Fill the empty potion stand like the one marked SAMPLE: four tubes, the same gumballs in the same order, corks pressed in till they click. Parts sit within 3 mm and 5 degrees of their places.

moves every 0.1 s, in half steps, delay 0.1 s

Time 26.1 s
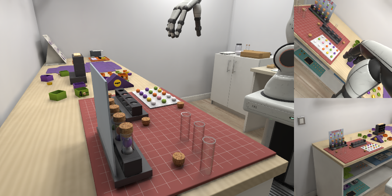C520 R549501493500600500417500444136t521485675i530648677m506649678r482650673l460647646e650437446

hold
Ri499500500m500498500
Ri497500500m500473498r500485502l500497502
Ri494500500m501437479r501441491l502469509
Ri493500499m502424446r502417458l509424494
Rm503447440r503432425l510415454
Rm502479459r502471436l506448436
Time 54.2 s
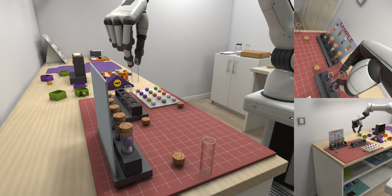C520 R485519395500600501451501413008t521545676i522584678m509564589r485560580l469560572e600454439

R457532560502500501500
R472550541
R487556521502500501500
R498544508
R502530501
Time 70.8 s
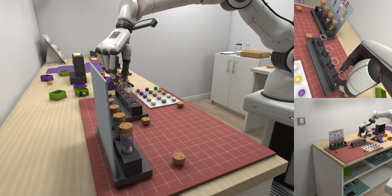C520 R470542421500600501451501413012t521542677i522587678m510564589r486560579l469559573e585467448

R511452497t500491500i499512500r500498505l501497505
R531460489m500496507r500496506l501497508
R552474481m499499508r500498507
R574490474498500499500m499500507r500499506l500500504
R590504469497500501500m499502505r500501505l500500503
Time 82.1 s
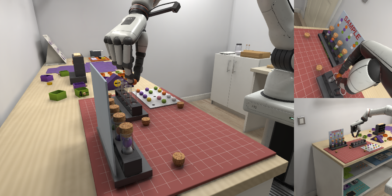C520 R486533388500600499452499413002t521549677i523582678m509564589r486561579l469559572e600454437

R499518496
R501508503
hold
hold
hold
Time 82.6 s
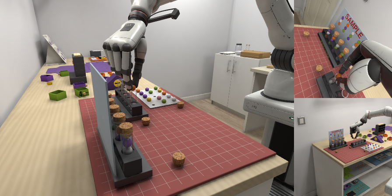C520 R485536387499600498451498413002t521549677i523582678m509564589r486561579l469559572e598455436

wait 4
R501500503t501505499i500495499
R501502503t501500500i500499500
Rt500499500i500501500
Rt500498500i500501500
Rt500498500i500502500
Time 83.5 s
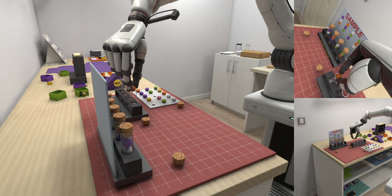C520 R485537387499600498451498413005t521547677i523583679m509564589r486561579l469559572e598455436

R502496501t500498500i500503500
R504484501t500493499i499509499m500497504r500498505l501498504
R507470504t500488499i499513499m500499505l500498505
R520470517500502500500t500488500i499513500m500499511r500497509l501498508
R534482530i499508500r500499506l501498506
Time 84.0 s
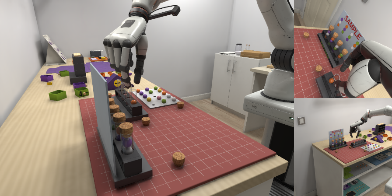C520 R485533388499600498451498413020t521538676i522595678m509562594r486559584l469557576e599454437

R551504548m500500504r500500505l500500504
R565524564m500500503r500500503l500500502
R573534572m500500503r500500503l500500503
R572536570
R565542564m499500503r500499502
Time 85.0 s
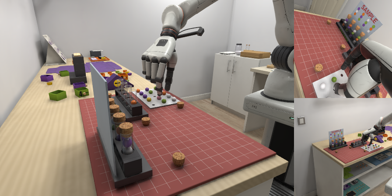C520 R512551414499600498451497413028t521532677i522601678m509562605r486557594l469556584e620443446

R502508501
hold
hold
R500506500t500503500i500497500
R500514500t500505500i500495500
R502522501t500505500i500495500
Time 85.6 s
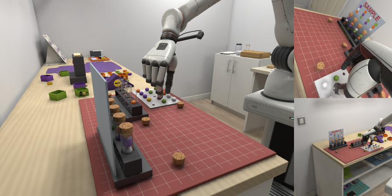C520 R512553414499600498451498413027t521533677i522600678m509562605r486557594l469556584e618443446

R502524501t500505500i500495500
R502520501t500504500i499495500
R502512501t500504500i500494500
Rt500504500i500494500
Rt500504500i500494500
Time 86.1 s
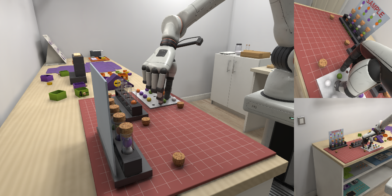C520 R512559414499600498451498413015t521540677i522593678m509562605r486557594l469556584e616444446

Rt500504500i500494500
Rt500505500i501493500l501499500
Rt500505500i501493500
Rt500505500i500498500
Rt500505500
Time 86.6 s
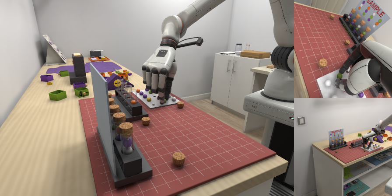C520 R512559414499600498451498413005t522547677i523584679m508562605r486557594l470555584e616444446

Rt500502499i501494498
Rt500505498i501489497m500500498r500500498l500501498
Rt500508497i502486496m501500495r500500496l501500496
R502498501t501510497r500500496l501501496
R502490501t501511497m500500495r500500496l501501496
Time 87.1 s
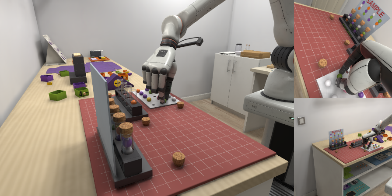C520 R512559414499600498451498413003t521548677i522582679m509562603r486557591l470556582e616444446

R500476500m500500496r500500496l501501496
R494452494m500500496r500501496
R484436484m500500496r500501496l500501497
R467434466m500500496r499501496l500501497
R452442448m500500496r499501496l500501497
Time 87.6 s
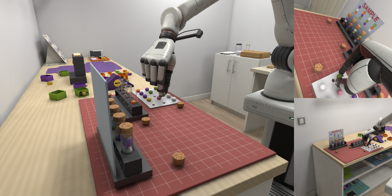C520 R510549412499600498451498413003t521548677i523581678m509562596r487557585l470557577e618443445

R442450441m500500496l500501497
R438454438m500501496r500502498l500501498
R442458441
R445460444m500501498r500502499l500501499
R455470452
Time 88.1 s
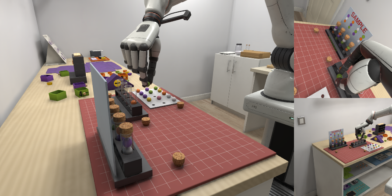C520 R495536397500600499451499413003t521548677i523581678m509564590r486559581l469559573e607449440

R464482461r499502499
R475504475
R485520487
R494524494
R500516500
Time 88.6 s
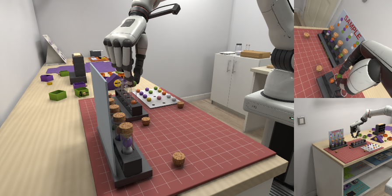C520 R485534387500600499451499413004t521548677i523581678m509564589r486561580l469560572e599455436

R502506501
hold
hold
hold
R503500499t501506499i501495499
R501500498t499500500i500499500
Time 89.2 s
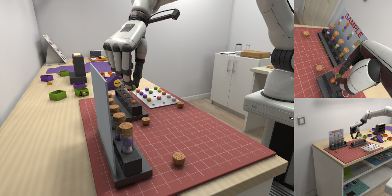C520 R485537387499600498451498413004t521548677i523581679m509564589r485561580l469560572e599455436

Rt500499500i500501500
Rt500498500i500501500
Rt501498500i500502500
R502496501t500498500i499503500
R503486503t500493499i498510499m500498504r500497504l501498504
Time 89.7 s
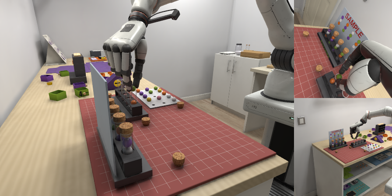C520 R485537387499600498451498413008t521545677i523583679m509564589r485561580l469560572e598455436

R506474508t500488499i499514499m500497506r501496505l500498504
R507468523t500489500i499514500m500499511r500498508l501497508
R510470541t500494500i500508500m499500508r500499505l500499505
R515486564m500499505r500500504l500500504
R521504585m500500503r500500503l501500502
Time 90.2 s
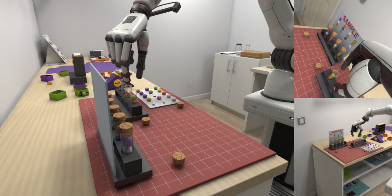C520 R487531396498600498451498413027t521533676i522600678m509561601r486557589l469557580e602452440

R521512595m500500503r500500503l501500502
R522516600m500500503r500500503l501500502
R521524595m499501503r500500503l500500502
R519538588l500499502
R516552568m500501501
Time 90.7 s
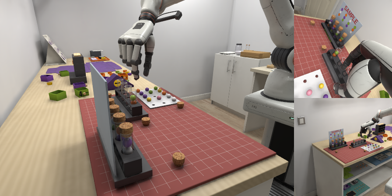C520 R492536420498600497451497413027t521532676i522600678m509561605r486557593l469556583e606449447

R512562548l501499501
R506558525
R504548512
R504532506
R504518501
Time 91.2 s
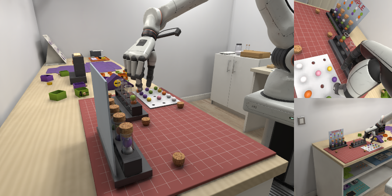C520 R494551429499600498451498413027t521532676i522600678m509562605r486557594l470555585e604451451

R502506501
hold
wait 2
R503504499t500504500i499495500
R502514501
R502522501t500504500i500495500
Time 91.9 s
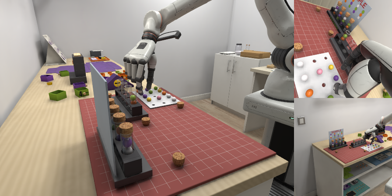C520 R494553429499600498451498413026t521533676i521599678m509562605r486557594l470555585e603452451

R500524500t500503500i500494500
R501518498t500503500i500494500
R502510501t500503500i500494500
R504504501t500504500i501494500
Rt500504500i501494500
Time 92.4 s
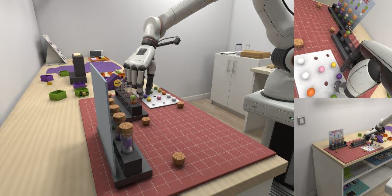C520 R494559429499600498451498413016t521539676i521591678m509562605r486557594l470555585e601453451

Rt500504500i501494500
Rt500504500i500494500
Rt500504500i500499499
Rt500504500i500500499
Rt500504500
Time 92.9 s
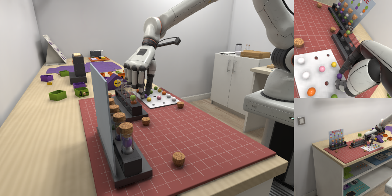C520 R494559429499600498451498413007t521545676i522584679m509562605r486557594l470555585e601453451

Rt500505500
Rt500505500i500501500
Rt500501500
Rt500503499i500496499m500500499r500500499l500500499
Rt500507498i501491498m500500496r500500496l500501497
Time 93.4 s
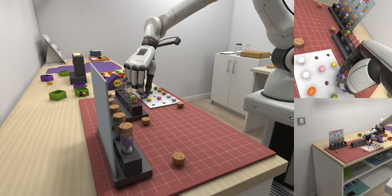C520 R494559429499600498451498413004t522548677i522585678m509562605r486557594l470555585e601453451

Rt501510497i502490497m500499495l501501496
Rm500500495r500500496l501501496
Rt501510497i501491497m500500495r500500496l501501496
Rm500500496r500500496
Rm500500496r500501496l500501497
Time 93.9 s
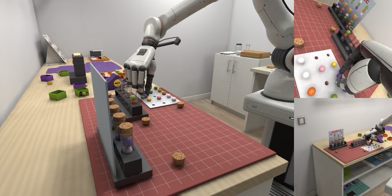C520 R494559429499600498451498413002t521549676i523583678m509562599r486557588l470557579e601453451

R503496499m500500496r500501496l500501497
R503484499
R501468498m500500496r499501496l500501497
R497442491
R491424476500498500500m500501496r499502498l500501498
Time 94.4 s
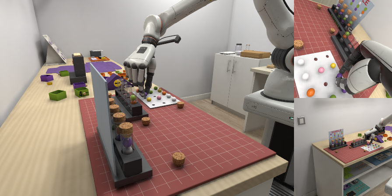C520 R494556429499600498451498413002t521549676i522583678m509562593r486558582l470558575e602452451

R480420453
R472430432m500501498r500502499
R466444417
R464454417
R466464424
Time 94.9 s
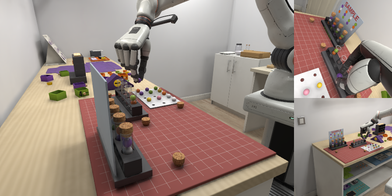C520 R487537415499600498452498413003t521549676i522583678m510564589r486560580l469559573e601453446

R472474438
R483496456
R490518473
R496524488
R501518496
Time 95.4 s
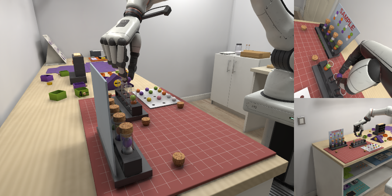C520 R480534399500600499452499412003t521549676i522583678m510564589r486561580l469559573e595458440

R504508501
hold
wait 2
Rt501507498i501493498
R502500501t500502499i500498499
Rt500499500i500501500
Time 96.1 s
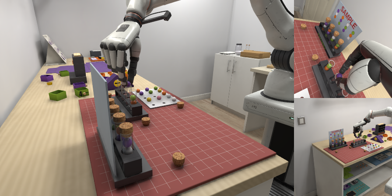C520 R480537399499600498452498413003t521549676i522583678m510564589r486561580l469559573e595458440

Rt500499500i500501500
Rt500498500i500502500
R502496501t500498500i499502500
R502484501t500494500i499506500m500499502r500499502l500499502
R504472506t500489500i499511500m500500503r500498506l500500504
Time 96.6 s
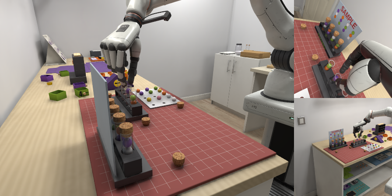C520 R480537399499600498452498413008t521546676i522586678m510564589r486561580l469559573e595458440

R510470520t500488500i499512500m499498510r500499505l501497507
R519478538i500509500m499499506r500498509l500499504
R530496562m499499509l501497505
R540516578m500500507r500499506l501498504
R544526590m500500507l501498504
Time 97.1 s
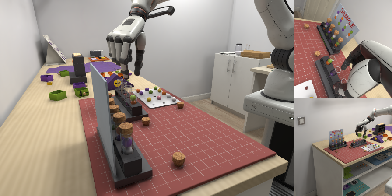C520 R485533410498600498451497413026t521533676i522600678m509561600r486557591l469556581e599454443

R543528592r500500502l501500503
R543528594
R543530594
R539532580
R533542568
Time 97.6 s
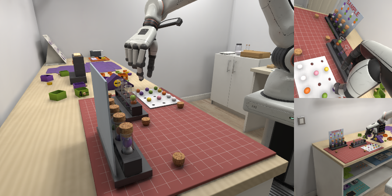C520 R496541434498600497451497413027t521533676i522600678m509562605r486557594l470555585e607449451

R524546544
R512544521
R506534508
R503522503
hold
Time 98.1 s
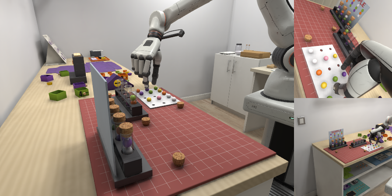C520 R500552443499600498451497413027t521533676i522600678m509562605r486557594l470555585e607450455

R502500501
hold
hold
R503506499t500505500i499497500
R503514499
R500520500i500496500
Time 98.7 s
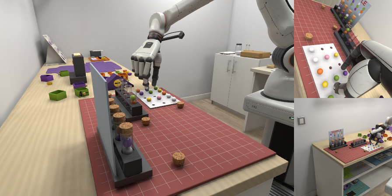C520 R500554443499600498452498413024t521535676i521599678m509562605r486557594l470555585e606450455

R500522500t500504500i500496500
R503520499i500496500
R503512499t500503500i500496500
Rt500504500i500496500
Ri500496500
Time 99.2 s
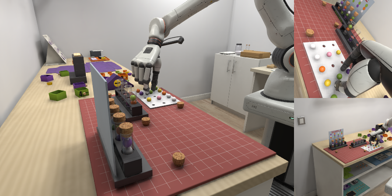C520 R500559443499600498452498413016t521541676i522594678m509562605r486557594l470555585e604451455

Rt500504500i500495500
Rt500503500i500495500
Rt500504500i500495500
Rt500504500i500495500
Rt500504500i500495500
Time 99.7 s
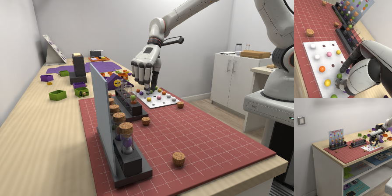C520 R500559443499600498452498413006t522547677i522587678m509562605r486557594l470555585e604451455

Rt500504500i501495500
Rt500499500i501495500
Rt500502499i500497499
R502500501t500507498i500494498m500500497r500500497l500501497
Rt501511497i501491497m500499495r500500496l501500496
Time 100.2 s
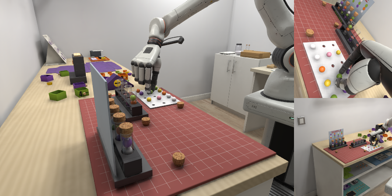C520 R500559443499600498452498413003t521548677i522583678m509562605r486557594l470555585e604451455

Rm500500495r500500496l501501496
R502500501t501511497i502490497m500500495r500500496l501501496
Rm500500496r500500496
Rm500500496r500501496l500501497
Rm500500496r500501496l500501497
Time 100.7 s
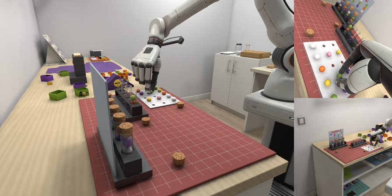C520 R500559443499600498451498413001t522550676i523583678m509562598r486557587l470557578e604451456

Rm500500496r500501496l500501497
R503494499m500500496r499501496l500501497
R503480499i501490497m500500496r499501497l500501497
R499458491
R492436479m500501497r500502498
